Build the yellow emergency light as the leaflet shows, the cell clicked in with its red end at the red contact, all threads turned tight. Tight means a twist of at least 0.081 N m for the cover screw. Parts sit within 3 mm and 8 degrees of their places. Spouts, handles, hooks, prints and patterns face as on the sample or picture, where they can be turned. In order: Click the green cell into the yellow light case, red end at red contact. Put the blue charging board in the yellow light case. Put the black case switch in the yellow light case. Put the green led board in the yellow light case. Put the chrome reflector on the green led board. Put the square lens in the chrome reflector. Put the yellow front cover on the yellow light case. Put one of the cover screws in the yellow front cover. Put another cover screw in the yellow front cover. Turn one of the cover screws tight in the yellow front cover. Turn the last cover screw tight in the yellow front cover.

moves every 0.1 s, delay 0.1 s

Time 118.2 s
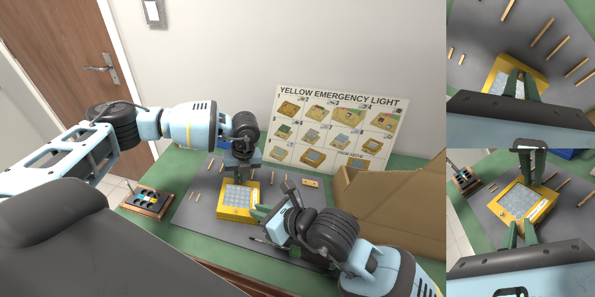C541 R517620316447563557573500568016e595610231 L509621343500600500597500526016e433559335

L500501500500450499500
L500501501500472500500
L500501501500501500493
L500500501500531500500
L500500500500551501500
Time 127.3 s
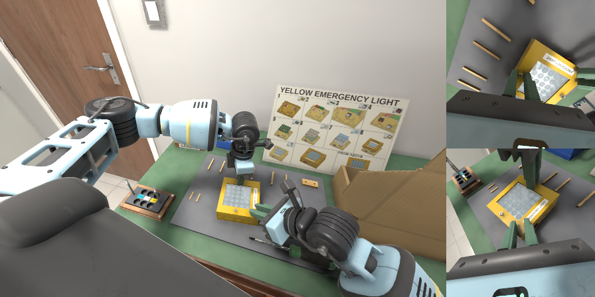C541 R517620316447563557573500568016e595610231 L509621343500600500522500402015e433557335

L500500501500442499500
L500501501500443500500e501501500
L501501501500443500500
L501500501500443500500
L500500500500443500500
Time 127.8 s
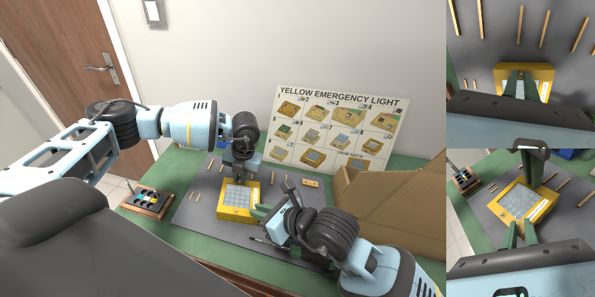C541 R517620316447563557573500568016e595610231 L509621343500600500596500473015e433559335

L500500500500442500500
L500500500500441499500e500501500
L500501500500450499500
L500500500500472500500
L500501501500501501493
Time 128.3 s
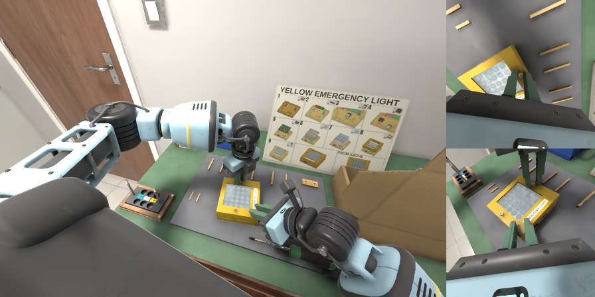C541 R517620316447563557573500568016e595610231 L509621343500600500573500569015e433560335

L500500501500531500500
L500500500500551500485
L500500500500558500500
L500500500500558501500
L500500500500557501500e501494501
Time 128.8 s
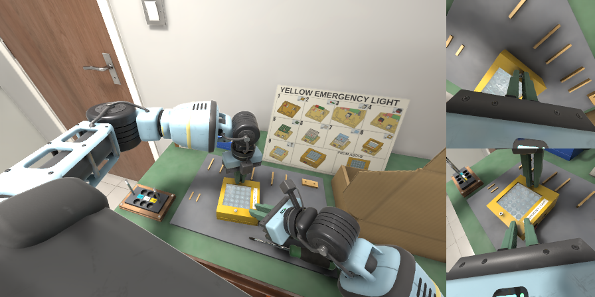C541 R517620316447563557573500568016e595610231 L509621343500600500598500519008e433560335

L500500500500557500500
L500500500500558500500
L500500500500557501500
R501506499 L500500500500557501500
L500500501500557501500
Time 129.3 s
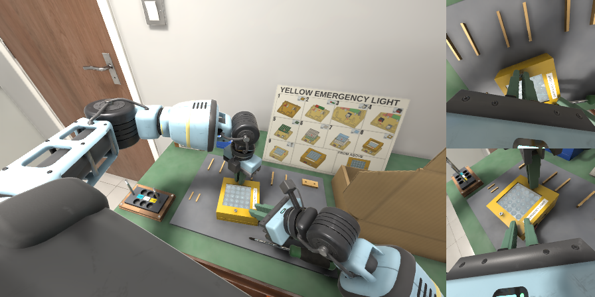C541 R517620316447563557573500568016e595610231 L509621343500600501565500424008e433558335

L500500501500557501500
L500500501500558501500e501495500
L500500501500557501500
R500507500 L500500501500557501500
L500500501500557501500
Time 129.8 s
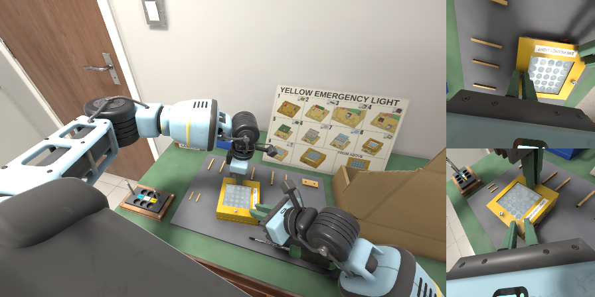C541 R517620316447563557573500568016e595610231 L509621343500600500464500407008e433557335

L500500501500558501500
L500500501500558501500
L500500501500557501500
L500500501500557501500e501495500
L500500501500558501500
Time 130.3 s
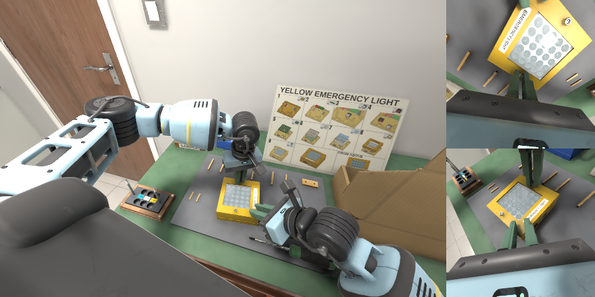C541 R517620316447563557573500568016e595610231 L509621343500600500401500486008e433556335

L500500501500547500500
L500500501500524500500
hold
L500500500500501500500
hold
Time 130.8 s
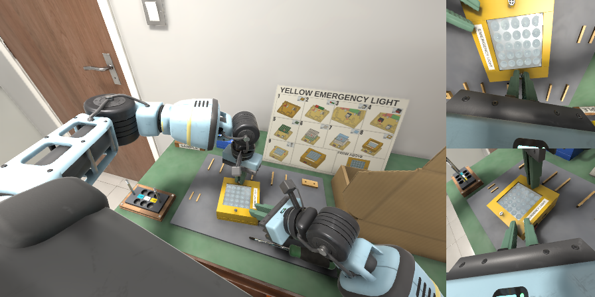C541 R517620316447563557573500568016e595610231 L509622343500600500412500548008e434555335

L500500500500490500510
L500500501500467500508
L500500500500449500500
L500501500500444500500e500499500
L500501500500443500500
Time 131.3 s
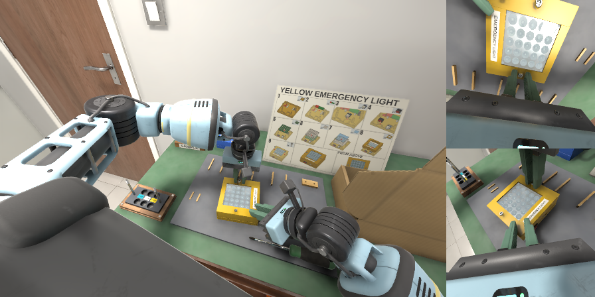C541 R517620316447563557573500568016e595610231 L509621343500600500400500507016e434556335

L501500501500443500500
L501500501500443499500
L500500500500442499500
L499501500500442500500
L500500501500443500500e500499501
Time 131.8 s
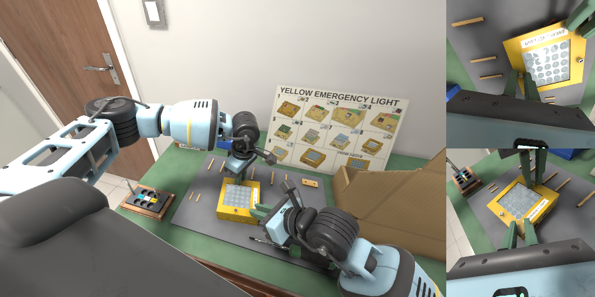C541 R517620316447563557573500568016e595610231 L509622343500600500445500416016e433557335

L501500501500443500500
L500500500500443500500
L500500500501443499500
L500500500501443499500
R501506499 L500501501500442500500e501500499
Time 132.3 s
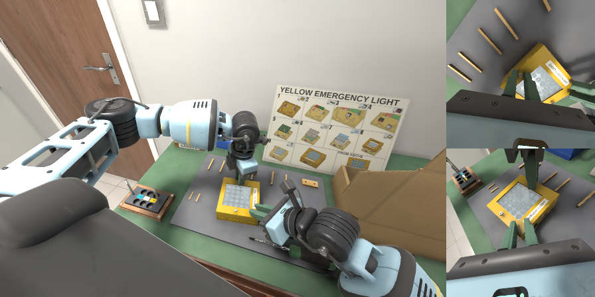C541 R517620316447563557573500568016e595610231 L509621343500600500546500411016e433558335

L500501501499442500500
R501507500 L501500501500442500500
L500501500500443500500
L500500500500443499500
L500501500500442499500e499501500
